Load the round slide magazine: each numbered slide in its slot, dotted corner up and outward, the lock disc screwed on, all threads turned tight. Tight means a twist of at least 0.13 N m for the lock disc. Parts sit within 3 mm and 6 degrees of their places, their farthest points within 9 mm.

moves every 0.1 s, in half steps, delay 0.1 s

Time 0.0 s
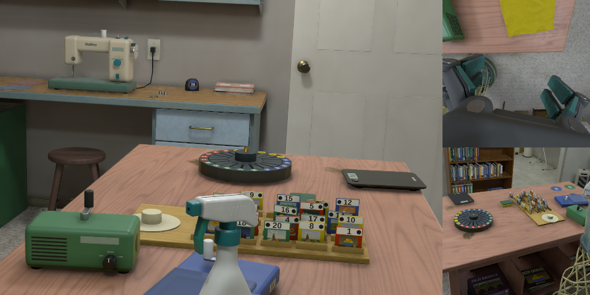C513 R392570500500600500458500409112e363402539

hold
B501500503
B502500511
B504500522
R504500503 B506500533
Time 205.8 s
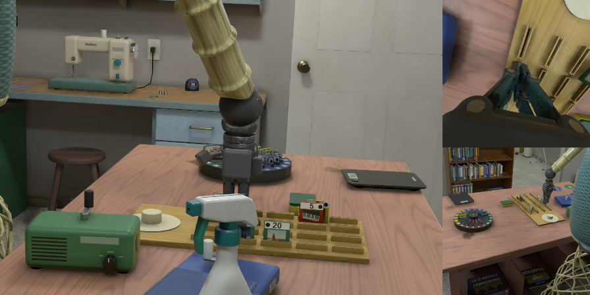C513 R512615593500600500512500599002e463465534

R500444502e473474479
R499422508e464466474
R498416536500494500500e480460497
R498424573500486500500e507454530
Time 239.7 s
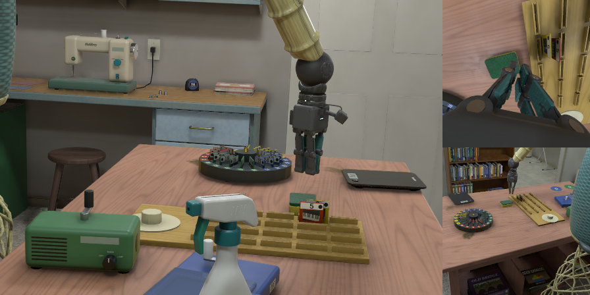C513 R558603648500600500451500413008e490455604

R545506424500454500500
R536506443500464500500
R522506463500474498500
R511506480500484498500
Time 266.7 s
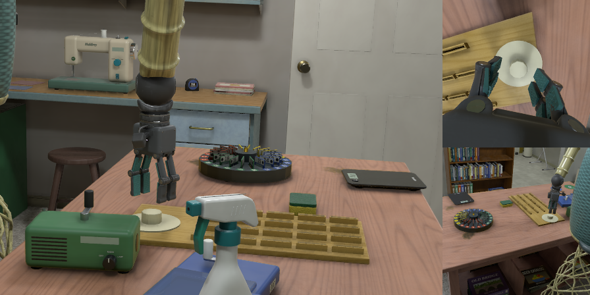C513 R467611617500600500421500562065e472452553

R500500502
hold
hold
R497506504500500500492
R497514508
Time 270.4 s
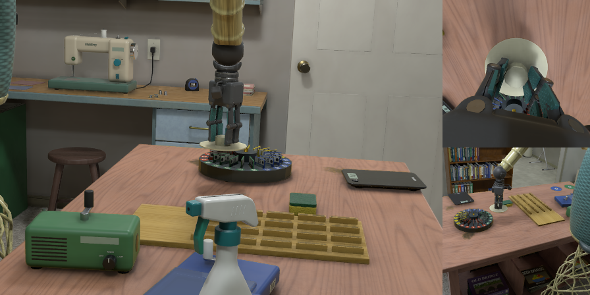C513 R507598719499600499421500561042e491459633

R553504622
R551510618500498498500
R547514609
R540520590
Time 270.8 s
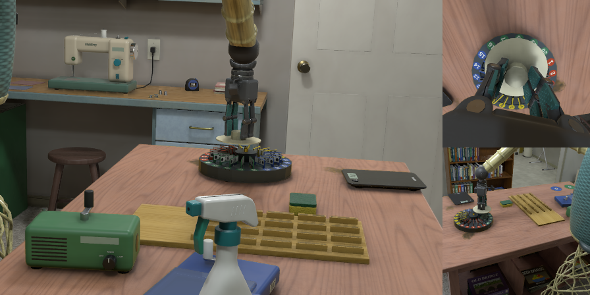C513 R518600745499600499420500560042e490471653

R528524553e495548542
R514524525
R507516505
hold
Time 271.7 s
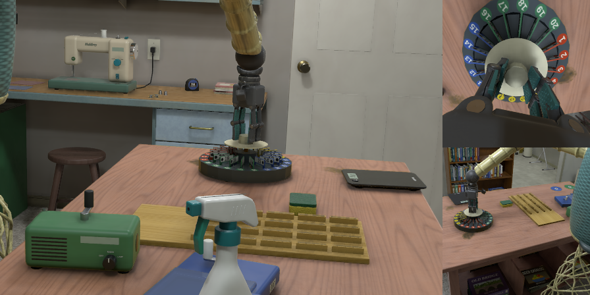C513 R522605753500600500420500560042e489479659

hold
hold
hold
R498500500
R498502500
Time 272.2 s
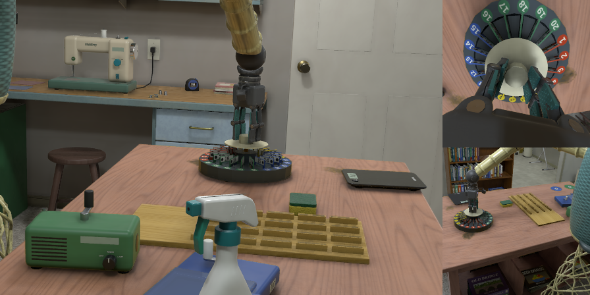C513 R522605753500600500420500560042e489479659

R500504502
R500508502
R500508502
R500508500
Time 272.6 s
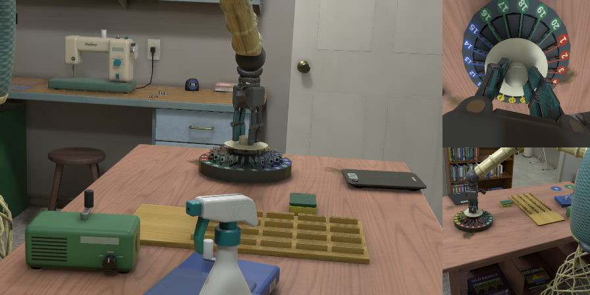C513 R522606753500600500420500560042e489480660

R500508500
R500510500
R500510500
R500510500
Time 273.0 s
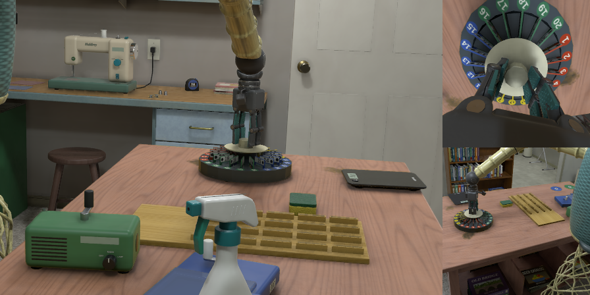C513 R522609753500600500420500560042e489482660

R500508500
R500498500
hold
hold
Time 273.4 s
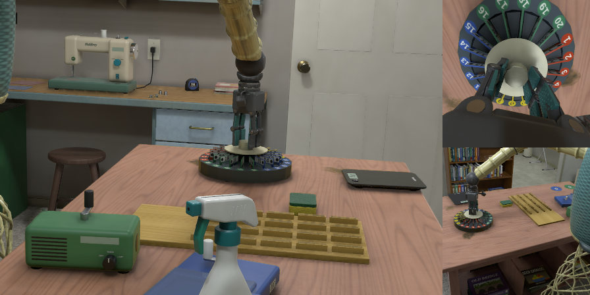C513 R522609753500600500420500560042e489482660

hold
hold
hold
hold
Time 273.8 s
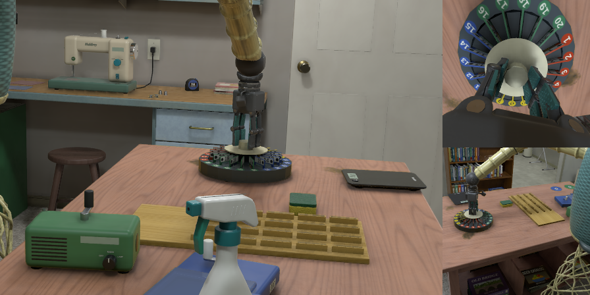C513 R522609753500600500420500560042e489482660

R500500500500512500500
R500500500500528500500
R500500500500560500500
R500500500500590500500
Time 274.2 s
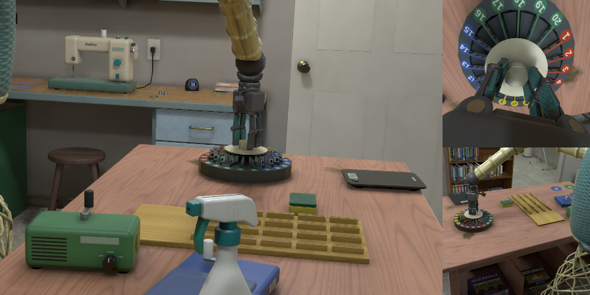C513 R522609753500600500431500572042e488480662

R500500500500600500500e488478522
R500500500500602500500
R500500500500604498500
R500500500500604498500
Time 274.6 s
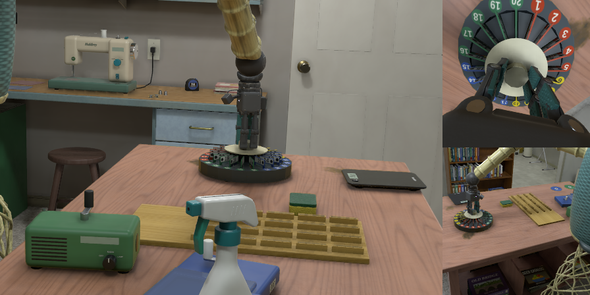C513 R522609753500600500501500600042e485475668

R500500502500604498500e481476527
R500500502500604498500
R500500500500604498500
R500498500500604498500
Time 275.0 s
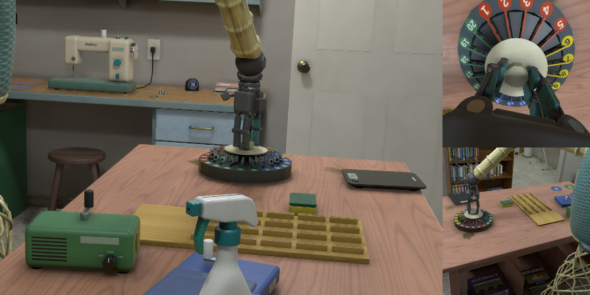C513 R522609753500600500572500569042e481470675

R500498502500604498500
R500498502500604498500
R500498502500604498500
R500498502500602498500
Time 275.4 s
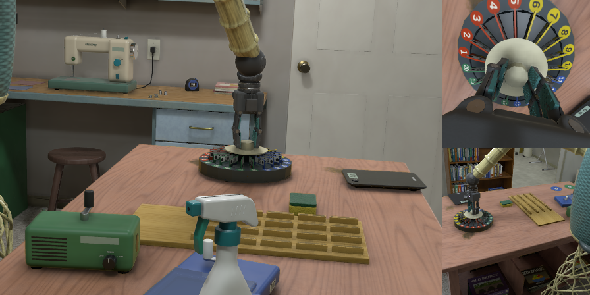C513 R522610753500600500600500497042e475465684

R500498502500604498500
R500498502500604498500
R500498502500602498500
R500498502500602500500e469494538
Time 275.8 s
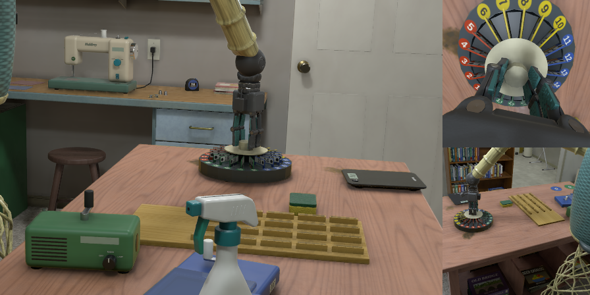C513 R522610753500600500568500426042e468463693

R500498502500604500500
R500498502500604498500
R500498502500602498500
R500498502500602500500
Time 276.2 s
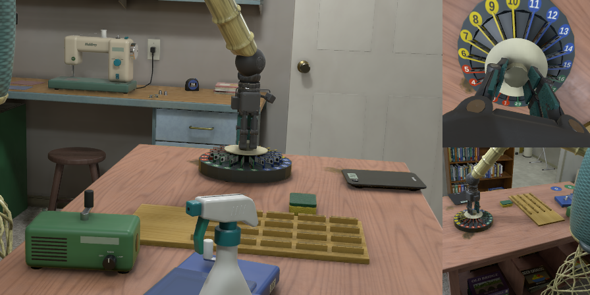C513 R522610753500600500494500400042e460462701

R500498502500596498500
R500498502500590498500e485502518
R500498502500562498500
R500496502500528498500
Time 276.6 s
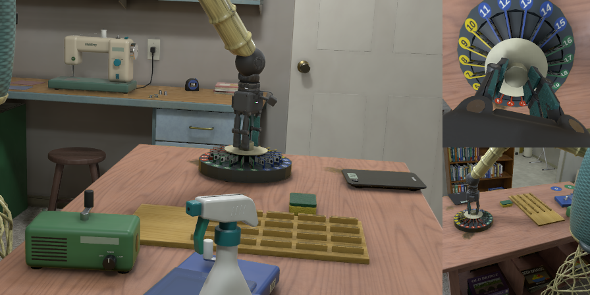C513 R522610753500600500431500427042e456463706

hold
hold
R498498500500500500500
hold
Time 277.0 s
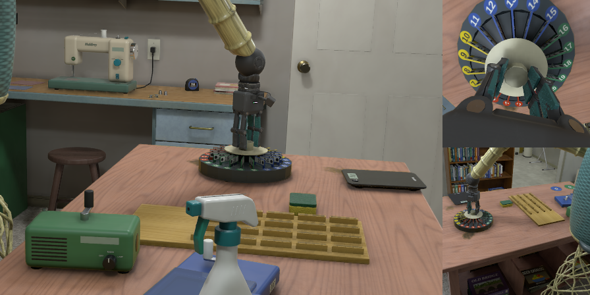C513 R522610753500600500427500432042e456463706

hold
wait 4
R500498500
R500498500500500500510
R500498500500492500500e510498489
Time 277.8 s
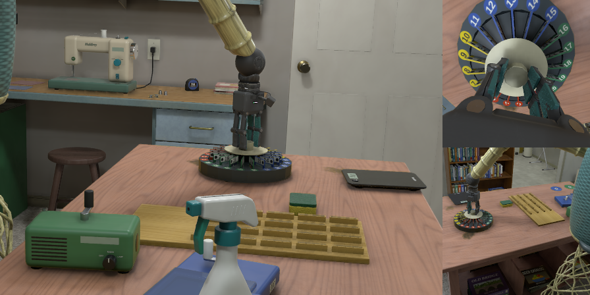C513 R522610753500600500427500432044e456463706

R500498500500478500500e522496477
R500500500500450500500
R500500500500418500500
R498500500500402500500
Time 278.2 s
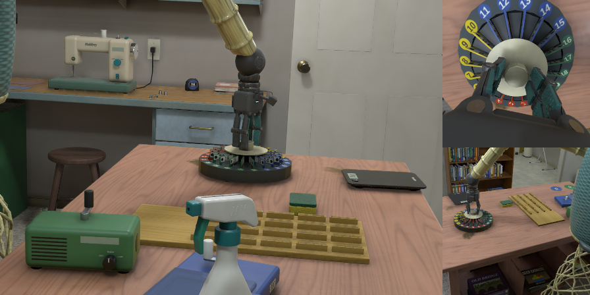C513 R522610753500600500457500410052e461462701

R500500500500398500500e540502452
R500500500500398500500
R500500498500398500500
R500498500500398500500
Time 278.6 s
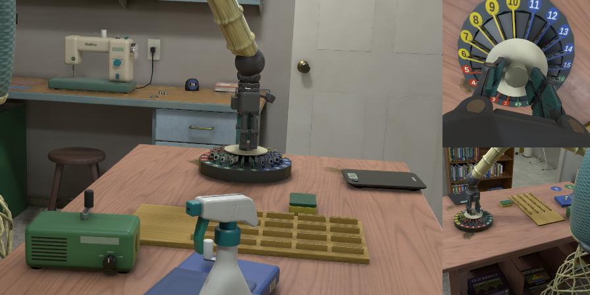C513 R522610753500600500534500406052e469463691

R498498502500398502500
R500498500500396500500
R500500498500398500500
R500500500500398500500
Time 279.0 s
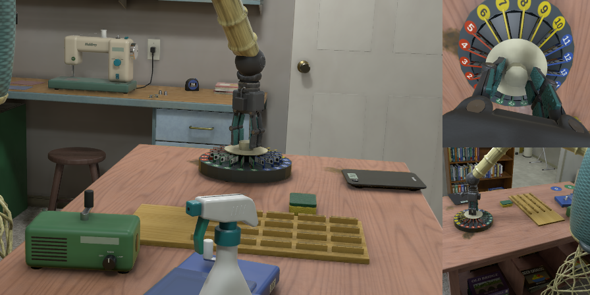C513 R522609753500600500590500457052e476466682

R500498500500396500500
R500498500500398500500
R498498500500398500500e527522460
R498500500500396500500
